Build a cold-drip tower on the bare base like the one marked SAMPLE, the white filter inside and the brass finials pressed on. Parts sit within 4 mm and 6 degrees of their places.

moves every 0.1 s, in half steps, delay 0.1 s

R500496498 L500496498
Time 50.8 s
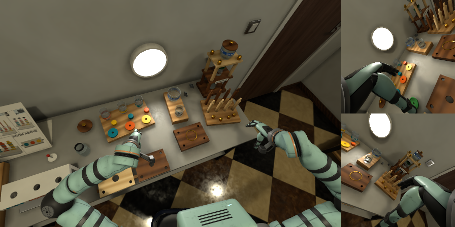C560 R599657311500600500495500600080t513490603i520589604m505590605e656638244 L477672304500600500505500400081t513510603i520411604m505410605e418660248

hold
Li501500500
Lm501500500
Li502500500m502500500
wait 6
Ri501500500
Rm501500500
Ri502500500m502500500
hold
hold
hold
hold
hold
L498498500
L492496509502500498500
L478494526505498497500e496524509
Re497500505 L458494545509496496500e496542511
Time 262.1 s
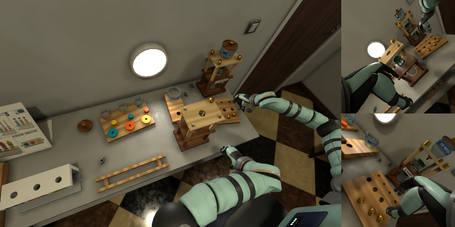C560 R615701376500600500464500593039t512513604i520565605m505566606e689656317 L568661287500600501536501407039t512497605i512425605m506464562e509600236

R504588499
R500574497
R500550497
R501528496
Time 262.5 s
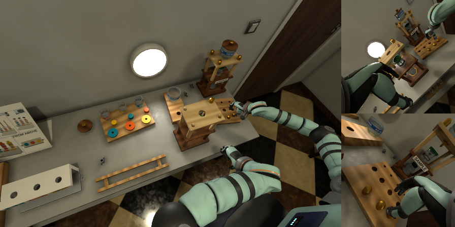C560 R616721376500600500464500593039t512513604i520565605m505566606e687665315 L568661287500600501536501407039t512497605i512425605m506464562e509600236

R499512496
R500502497
R500498497
hold
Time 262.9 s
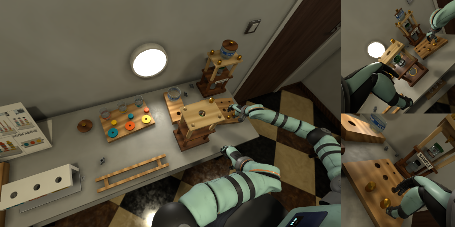C560 R617724376500600500464500593039t512513604i520565605m505566606e687666314 L568661287500600501536501407039t512497605i512425605m506464562e509600236

hold
hold
hold
R497494497
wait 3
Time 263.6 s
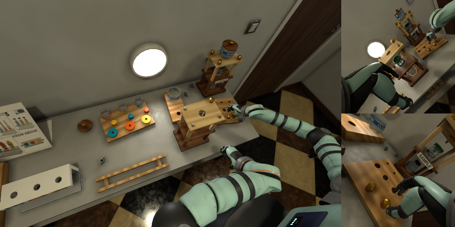C560 R616723376500600500464500593039t512513604i520565605m505566606e686666314 L568661287500600501536501407039t512497605i512425605m506464562e509600236

R500520497t500505500i500495500m500494499
R501544499
R501544499t500505500i500495500
R500532497t500504500i500495500m500495500
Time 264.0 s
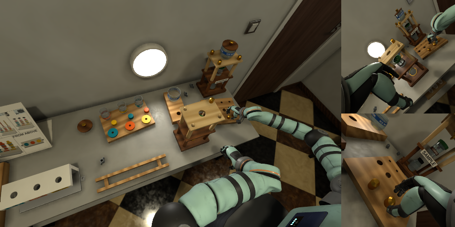C560 R616731376500600500464500593030t513517604i520561605m505560605e685670313 L568661287500600501536501407039t512497605i512425605m506464562e509600236

R500516497t500504500i500495500
Rt500504500i500495500m500496500
Rt500504500i500495500m500496500
Rt500504500i500495500m500496500
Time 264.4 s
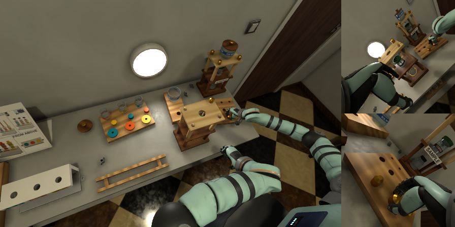C560 R616734376500600500464500593021t513521604i520555605m505556605e684671313 L568661287500600501536501407039t512497605i512425605m506464562e509600236

Rt500504500i500498500
Rt500501500m501500500
Rt501506498i499498499m500498499
Rt501510497i499495498m500496498
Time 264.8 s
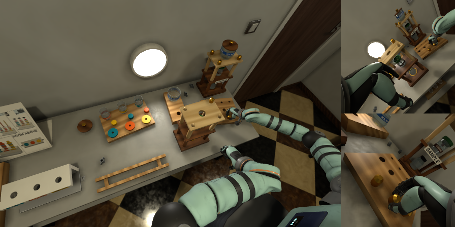C560 R616733376500600500464500593019t513523605i520553605m506554605e684671313 L568661287500600501536501407039t512497605i512425605m506464562e509600236

Rt501512497i499494498m499495498
Ri499493498m500494498
hold
hold
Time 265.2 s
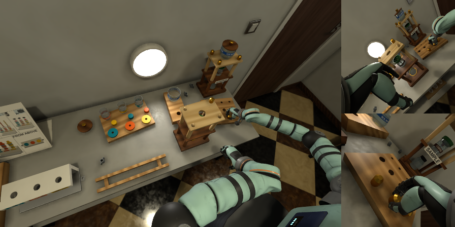C560 R616734376500600500464500593016t513524604i520552605m506554605e684671313 L568661287500600500536501407039t512497605i512425605m506464562e509600236

R500470497
R500440497
R500414497
R500396497
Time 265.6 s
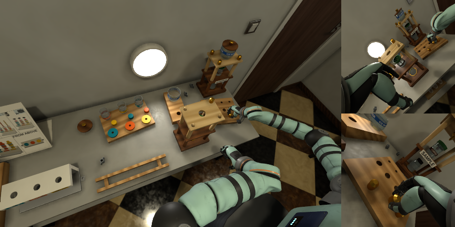C560 R616723376500600500464500593016t513524604i520552605m506553605e687666314 L568661287500600500536500407039t512497605i512425605m506464562e509600236

R497390497
R497390497
R494390497
R487390499
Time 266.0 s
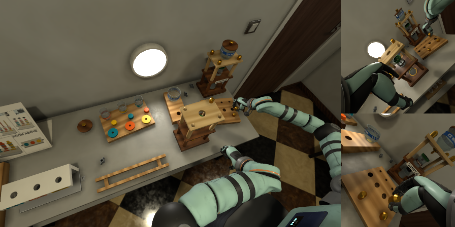C560 R615697376500600500464500593016t513524604i520552605m506553605e690655318 L568661287500600500536501407039t512497605i512425605m506464562e509600236

R472394500500498500500
R456402502500494500500
R436416505500492500500
R421428507500492500500
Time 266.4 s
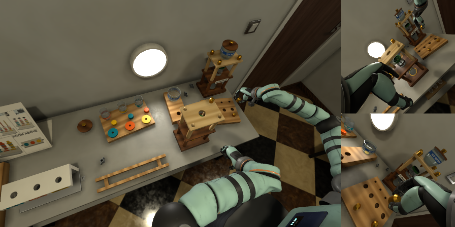C560 R604677378500600500460500592016t513524604i520552605m506553605e682647323 L568661287500600501536501407039t512497605i512425605m506464562e509600236

R410442507501492499500
R404454507500492500500i499495499
R402460503500490500500
R402462497501490501500
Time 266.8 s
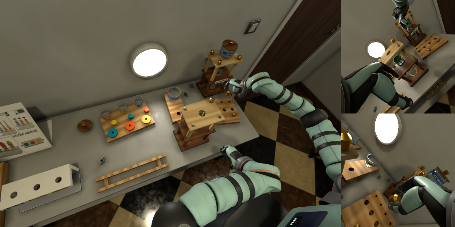C560 R586669379501600499455501589016t513524604i520552605m506553605e662644328 L568661287500600500536501407039t512497605i512425605m506464562e509600236

R402460489503490500500
R403460479503490500500
R406460465501490501500
R409460456501490501500
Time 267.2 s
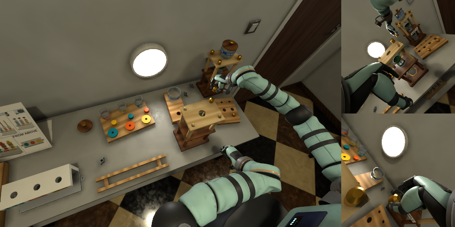C560 R564660376501600500448501585016t513524604i520552605m506553605e642639328 L568661287500600500536501407039t512497605i512425605m506464562e509600236

R414460448501488501500
R421460440501488501500
R427462432501490501500
R431464428501490501500
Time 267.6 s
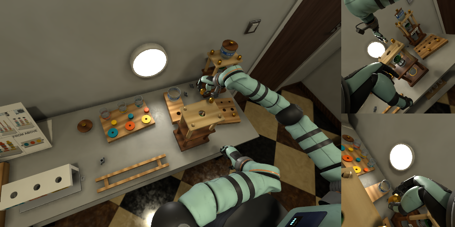C560 R544652361500600501440500580016t513524604i520552605m506553605e627634325 L567661287500600501536501407039t512497605i512425605m506464562e509600236

R431464428500490500500
R432466429499492501500
R445490439500492500500
R461514454500494500500
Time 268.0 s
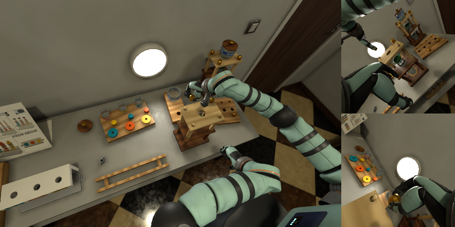C560 R532648348501600500436500576016t513524604i520552605m506553605e616630319 L567661287500600501536501407039t512497605i512425605m506464562e509600236

R480522475
R494520492
R503514497
R504506499
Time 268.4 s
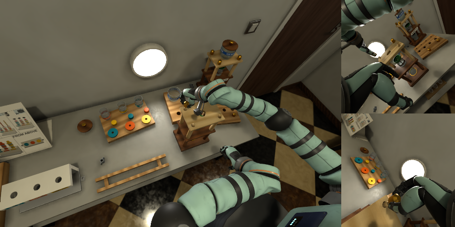C560 R529653345501600500435500576016t513524604i520552605m506553605e614633318 L567661287500600501536501407039t512497605i512425605m506464562e509600236

hold
hold
hold
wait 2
R504498499
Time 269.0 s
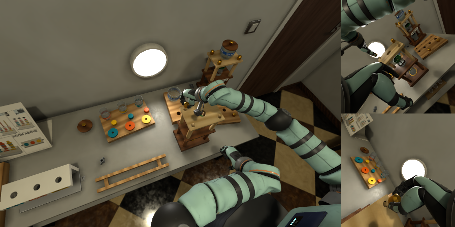C560 R529653346500600500435500576016t513524604i520552605m506553605e614633318 L567661287500600501536501407039t512497605i512425605m506464562e509600236

hold
R504496499
hold
hold
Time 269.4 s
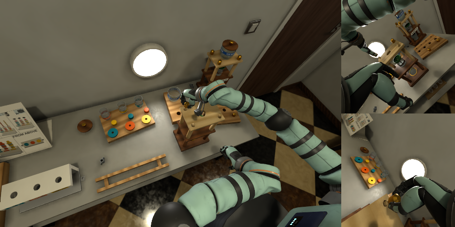C560 R529653346500600500435500576016t513524604i520552605m506553605e615633318 L567661287500600501536501407039t512497605i512425605m506464562e509600236

R501508496
R500520494
R501518496
R503512497
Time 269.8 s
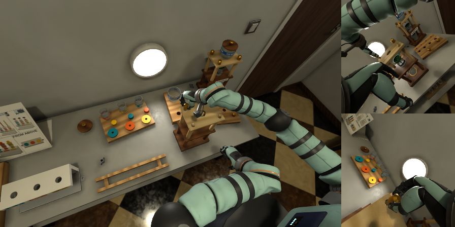C560 R529657345500600500435500576016t513524604i520552605m506553605e615635318 L567661287500600501536501407039t512497605i512425605m506464562e509600236

R503512497
R503512497
R503508497
R503504497
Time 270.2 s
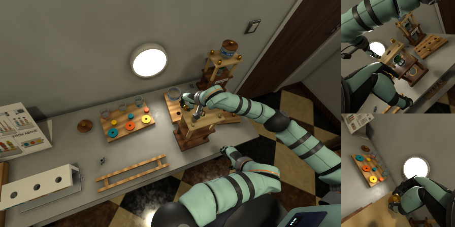C560 R529660345500600500435500576016t513524604i520552605m506553605e615637318 L567661287500600501536501407039t512497605i512425605m506464562e509600236

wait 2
Rt500508498i500496499m499496499
Rt500503500i500499500m500499500
Rt500499500i500501500m500501500
Rt500499500i500502500
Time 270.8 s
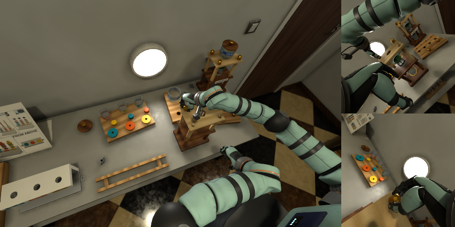C560 R529660345500600500435500576018t513523605i520553606m505555605e616637319 L567661287500600501536501407039t512497605i512425605m506464562e509600236

Rt500498500i500502500m500502500
Rt500498500i500503500m500503500
Rt500494500i500507500m500506500
Rt500493500i500509500m500507500
Rm500506500
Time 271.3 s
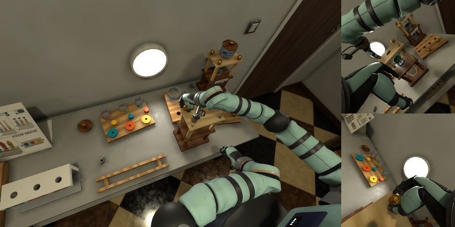C560 R529660345500600500435500576031t513517605i520561606m505561605e616637319 L567661287500600501536501407039t512497605i512425605m506464562e509600236

Rt500497500
hold
hold
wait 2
R500470497t500498500i500502500m500502500
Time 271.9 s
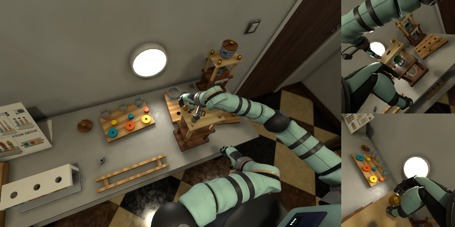C560 R529660345500600500435500576036t513515605i520564606m505563605e616637319 L567661287500600501536501407039t512497605i512425605m506464562e509600236

R504442499e493464499
R527436507500502500500e513464510
R554442516500508500500
R578470526500512500500
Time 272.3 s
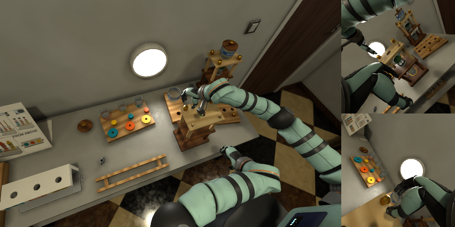C560 R537647348500600500438500578039t512513605i520566606m506565605e619631321 L567661287500600501536501407039t512497605i512425605m506464562e509600236

R594498532500514500500
R601512537500514500500
R602516535500516500500
R602514535500516500500
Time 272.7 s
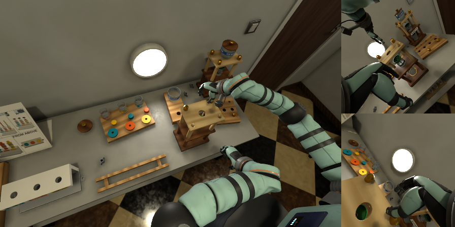C560 R559650356499600501447499585039t512513605i520566606m506565605e638634328 L568661287500600501536501407039t512497605i512425605m506464562e509600236

R601512534499516499500
R600514532499516499500
R598514534499516499500
R600514535499514499500
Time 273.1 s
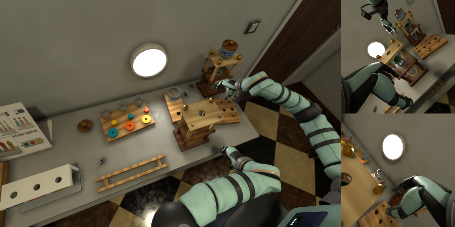C560 R578653363499600500456500590039t512513605i520566606m506565605e657637330 L568661287500600501536501407039t512497605i512425605m506464562e509600236

R598512534500514500500
R598512534501516499500
R598512534500516497500
R597516532499516499500
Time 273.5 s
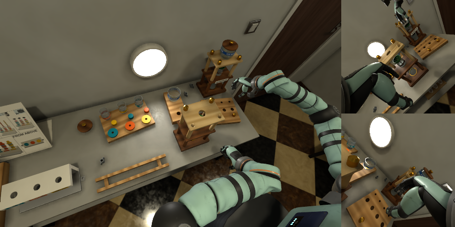C560 R600657372500600500467500594039t512513605i520566606m506565605e675637327 L568661287500600501536501407039t512497605i512425605m506464562e509600236

R595520531500514500500
R590534531501514499500
R581550528501514499500
R563570522500510500500e538530478
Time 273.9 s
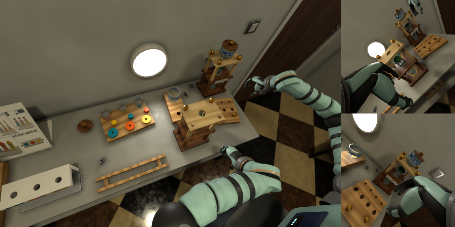C560 R622667380499600500478499598039t512513605i520566606m506565605e690638321 L568661287500600501536501407039t512497605i512425605m506464562e509600236

R543586513500506500500
R524596507
R510602501501502499500
R503602497
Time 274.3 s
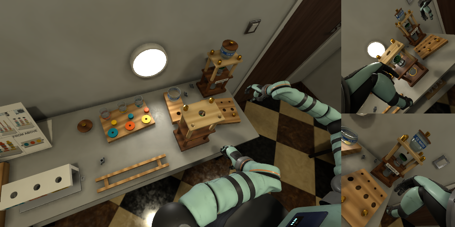C560 R626690382500600500480500598039t512513605i520566606m506565605e694647318 L568661287500600501536501407039t512497605i512425605m506464562e509600236

R499602496
R499602496500500500500
R500600497
R500588497
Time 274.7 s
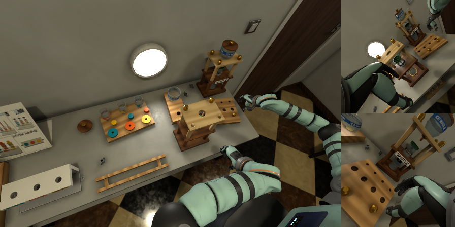C560 R626713382500600500480500598039t512513605i520566606m506565605e692659315 L568661287500600501536501407039t512497605i512425605m506464562e509600236

R499572496
R499548496
R499526496
R500510497
